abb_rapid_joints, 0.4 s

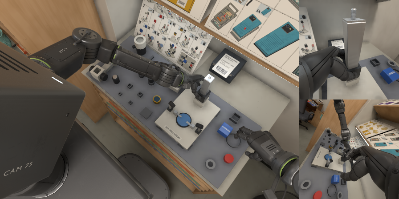R joints 12 78 -23 121 112 -46 -50, 407 -232 270, 9 25 -97, 35 90 26, 42, tips 13 12 104, 20 67 105, 6 67 105, -9 34 55, -18 33 50. L joints 57 30 -93 88 16 -28 111, 547 -16 116, 1 -65 -76, -100 -2 -1, 35, tips 13 -15 104, 20 -63 106, 5 -63 105, -9 -35 48, -18 -34 43. Torso joints 848. Base. Camera 144 -141 883, 28 32 -91, 68 -73 -5
T_ROB_R: MoveAbsJ [11.7,78.1,-23.0,120.7,112.0,-46.5,-50.4], vmax, fine, tool0;
T_ROB_R: g_MoveTo 42.1;
T_ROB_R: Set_thumb [12.8,12.1,104.4];
T_ROB_R: Set_index [19.7,66.8,105.2];
T_ROB_R: Set_middle [5.6,66.8,105.5];
T_ROB_R: Set_ring [-8.6,34.0,55.2];
T_ROB_R: Set_little [-18.3,32.9,49.9];
T_ROB_L: MoveAbsJ [56.6,29.9,-92.7,88.1,15.6,-27.9,111.0], vmax, fine, tool0;
T_ROB_L: g_MoveTo 35.5;
T_ROB_L: Set_thumb [12.6,-15.2,104.4];
T_ROB_L: Set_index [19.9,-63.3,105.6];
T_ROB_L: Set_middle [5.0,-63.3,104.6];
T_ROB_L: Set_ring [-8.7,-34.7,47.8];
T_ROB_L: Set_little [-18.0,-34.0,43.4];
Set_torso [847.9];
Set_base [0.0,0.0,0.0];

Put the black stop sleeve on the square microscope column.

T_ROB_R: Set_thumb [12.9,12.7,104.3];
T_ROB_R: Set_index [19.7,66.7,105.1];
T_ROB_R: Set_middle [5.7,66.7,105.4];
T_ROB_R: Set_ring [-8.6,34.0,54.6];
T_ROB_R: Set_little [-18.1,32.9,49.9];
T_ROB_L: MoveAbsJ [55.8,29.7,-92.2,87.4,14.8,-27.5,111.1], vmax, fine, tool0;
T_ROB_L: g_MoveTo 20.8;
T_ROB_L: Set_thumb [13.6,-27.2,102.4];
T_ROB_L: Set_index [18.9,-56.3,104.6];
T_ROB_L: Set_middle [5.0,-58.3,103.6];
T_ROB_L: Set_ring [-8.4,-34.4,48.3];
T_ROB_L: Set_little [-17.6,-34.0,43.4];
